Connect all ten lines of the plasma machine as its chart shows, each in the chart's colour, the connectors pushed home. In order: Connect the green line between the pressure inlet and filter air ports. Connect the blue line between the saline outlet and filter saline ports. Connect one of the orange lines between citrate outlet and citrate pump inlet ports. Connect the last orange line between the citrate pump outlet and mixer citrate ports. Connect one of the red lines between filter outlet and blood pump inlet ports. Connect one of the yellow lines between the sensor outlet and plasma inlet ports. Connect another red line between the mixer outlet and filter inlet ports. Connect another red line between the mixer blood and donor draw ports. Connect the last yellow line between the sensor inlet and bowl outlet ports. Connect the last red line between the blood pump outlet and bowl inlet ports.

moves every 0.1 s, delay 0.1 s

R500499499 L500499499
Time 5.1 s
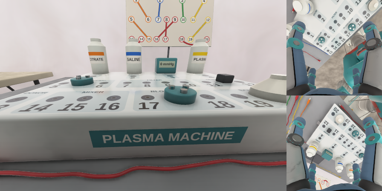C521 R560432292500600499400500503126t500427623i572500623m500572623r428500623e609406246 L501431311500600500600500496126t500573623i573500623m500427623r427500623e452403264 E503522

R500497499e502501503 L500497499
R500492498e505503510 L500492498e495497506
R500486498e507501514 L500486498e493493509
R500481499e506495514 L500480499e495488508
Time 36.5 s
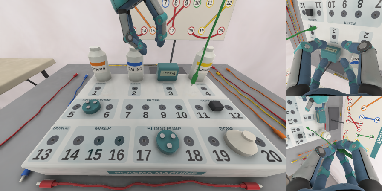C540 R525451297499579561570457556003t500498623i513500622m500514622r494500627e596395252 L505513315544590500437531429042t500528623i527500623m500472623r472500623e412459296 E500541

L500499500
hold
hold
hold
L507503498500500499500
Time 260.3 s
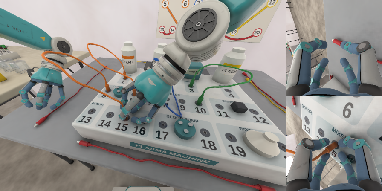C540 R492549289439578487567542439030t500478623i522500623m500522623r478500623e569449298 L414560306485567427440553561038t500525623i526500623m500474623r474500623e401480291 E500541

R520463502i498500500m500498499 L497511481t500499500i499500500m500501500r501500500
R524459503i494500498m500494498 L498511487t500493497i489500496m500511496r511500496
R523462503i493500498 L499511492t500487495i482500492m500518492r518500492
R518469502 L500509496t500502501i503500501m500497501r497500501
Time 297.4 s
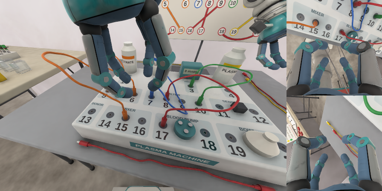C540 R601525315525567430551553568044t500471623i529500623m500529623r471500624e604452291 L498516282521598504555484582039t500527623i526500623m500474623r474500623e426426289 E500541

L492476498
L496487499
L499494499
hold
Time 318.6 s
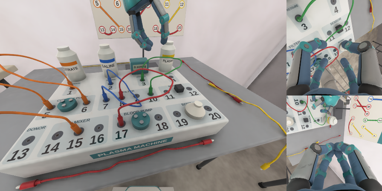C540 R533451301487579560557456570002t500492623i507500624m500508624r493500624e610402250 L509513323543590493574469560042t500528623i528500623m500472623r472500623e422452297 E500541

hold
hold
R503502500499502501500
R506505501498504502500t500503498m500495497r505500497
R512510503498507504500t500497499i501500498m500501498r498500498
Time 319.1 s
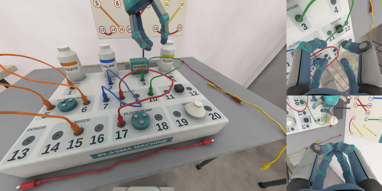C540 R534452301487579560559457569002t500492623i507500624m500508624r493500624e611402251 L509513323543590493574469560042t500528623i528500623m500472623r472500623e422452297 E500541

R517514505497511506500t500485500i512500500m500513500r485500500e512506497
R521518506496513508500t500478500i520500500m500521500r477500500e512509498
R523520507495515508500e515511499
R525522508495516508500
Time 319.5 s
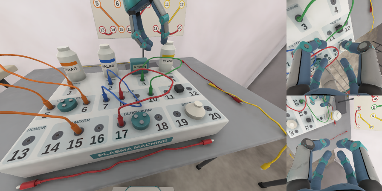C540 R542459304489581557573467560031t500476623i519500623m500521623r479500624e615405250 L509513323543590493574469560042t500528623i528500623m500472623r472500623e422452297 E500541

R525521508495515508500t500497500i506500500m500505500
R525521507495515508500t500501500r498500500
R525521507495516508500t500501500
R525521508495516509500t500501500r501500500
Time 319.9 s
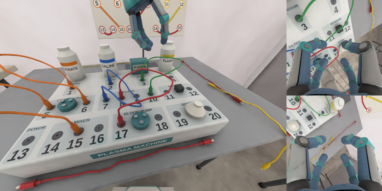C540 R553469308492585553589481542044t500471623i527500623m500529623r470500624e622412250 L509513323543590493574469560042t500528623i528500623m500472623r472500623e422452297 E500541

R526521509495515509500
R526522509495515508500e512513496
R526521509495516508500m500499500
R525520508495516508500t500501501r501500500
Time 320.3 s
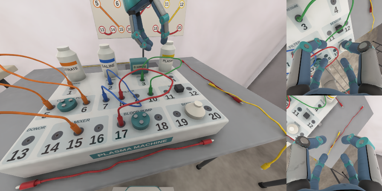C540 R564479312493588548598496521044t500471623i528500623m500529623r471500624e628418249 L509513323543590493574469560042t500528623i528500623m500472623r472500623e422452297 E500541

R525522508495515508500
R526521509495515508500t500501500
R526521509495516508500
R525521509496516508500
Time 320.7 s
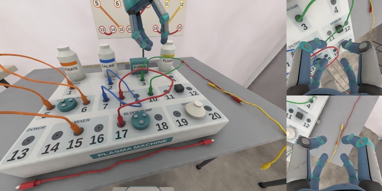C540 R575489316493590542599510496042t500472623i528500623m500528623r472500624e633425248 L509513323543590493574469560042t500528623i528500623m500472623r472500623e422452297 E500541

R525521508496515508500
R526521508495515508500
R525521507495515508500
R523521504495515508500e504507498
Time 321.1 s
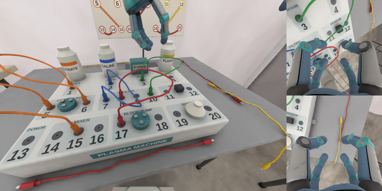C540 R586499320491592537594520472042t500472623i528500623m500528623r472500624e637430246 L509513323543590493574469560042t500528623i528500623m500472623r472500623e422452297 E500541

R521522500496515508500e505507496
R520524493496515508500e507511493
R519525488495515508500e509515490
R517526486495516508500
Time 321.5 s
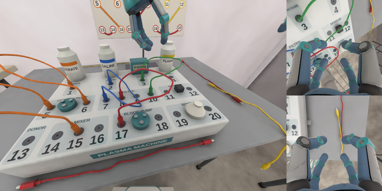C540 R596510319488594533582528450042t500472623i528500623m500528623r472500624e639434245 L509513323543590493574469560042t500528623i528500623m500472623r472500623e422452297 E500541

R517527485495516509500
R517527484495516509500
R517526484495516508500
R517526484495515508500
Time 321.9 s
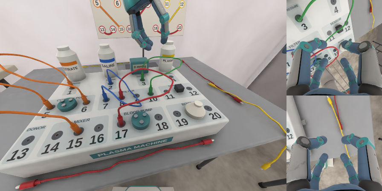C540 R603522313483594529563533429042t500472623i528500623m500528623r472500624e643440240 L509513323543590493574469560042t500528623i528500623m500472623r472500623e422452297 E500541

R517526484495515508500
R517527484495515508500
R517527484495515508500
R517526485495516508500
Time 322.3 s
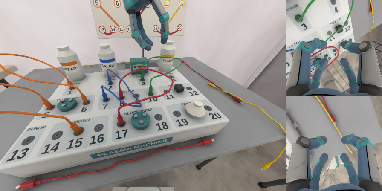C540 R610535306477594526540533415042t500472623i528500623m500528623r472500624e645444236 L509513323543590493574469560042t500528623i528500623m500472623r472500623e422452297 E500541

R517525484495516508500
R515523481496515508500
R512520477496515509500
R510517473495516509500
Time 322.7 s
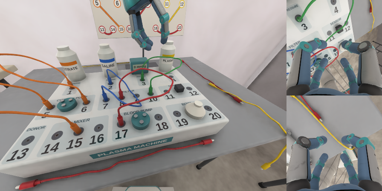C540 R617546299472593525514530406042t500472623i528500623m500528623r472500624e646446234 L509513323543590493574469560042t500528623i528500623m500472623r472500623e422452297 E500541

R509514470495515508500
R508513468495515508500
R507513467495514508500
R507515466496512506500
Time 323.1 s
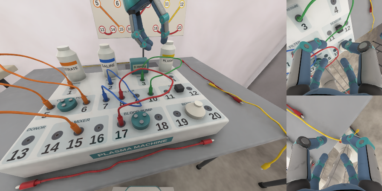C540 R621553286466591525488522403042t500472623i528500623m500528623r472500624e647448227 L509513323543590493574469560042t500528623i528500623m500472623r472500623e422452297 E500541

R507518466497509504500
R505525469499505503500
R504533473499502502500e504515512
R503539481499501500500e505524515
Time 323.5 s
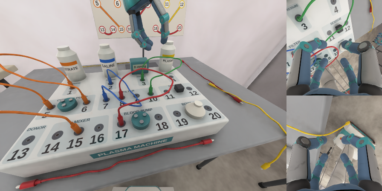C540 R624563272463589526476518405042t500472623i528500623m500528623r472500624e648449225 L509513323543590493574469560042t500528623i528500623m500472623r472500623e422452297 E500541

R500547483e505535517
R499550483
R499544487
R499531491
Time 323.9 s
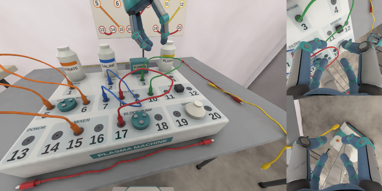C540 R623582266463589526475517405042t500472623i528500623m500528623r472500624e649462230 L509513323543590493574469560042t500528623i528500623m500472623r472500623e422452297 E500541

R499520494
R500510497
hold
R500499499
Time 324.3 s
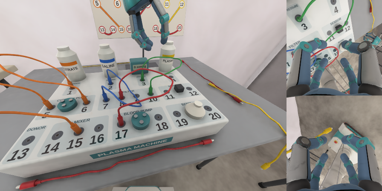C540 R623590264463589526474517405042t500472623i528500623m500528623r472500624e650472230 L509513323543590493574469560042t500528623i528500623m500472623r472500623e422452297 E500541

hold
hold
R499502501
R497507503500499499500
R494514507
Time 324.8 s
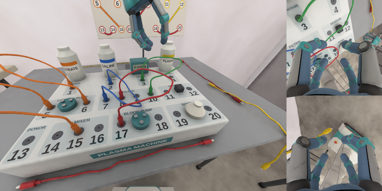C540 R623591264463589526475517405042t500472623i528500623m500528623r472500624e650473230 L509513323543590493574469560042t500528623i528500623m500472623r472500623e422452297 E500541

R492520510501499499500t500501500i498500500m500498500r503500500
R491522511t500505498i491500497m500492497r509500497
R491520511500500499500t500501500i499500500m500499500r502500500
R492515512t500506498i491500497m500491497r509500497
